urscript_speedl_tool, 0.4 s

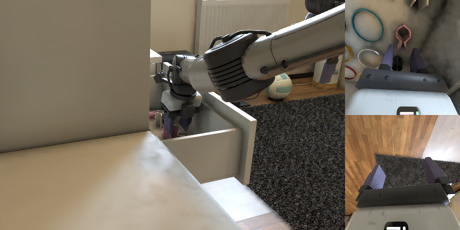R 348 287 999, -10 99 0, -68 -7 73, 94. L 27 459 1033, -12 97 22, 88 0 48, 39. Camera 514, 1 38 92, 100 -4 0

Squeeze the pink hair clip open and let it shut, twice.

speedl(in_tool([0.000, 0.000, 0.000, 0.00, 0.00, 0.00]), a=5) # right
rq_move(0) # right
speedl(in_tool([-0.009, 0.000, 0.033, 0.00, 0.00, 0.00]), a=5) # left
rq_move(149) # left
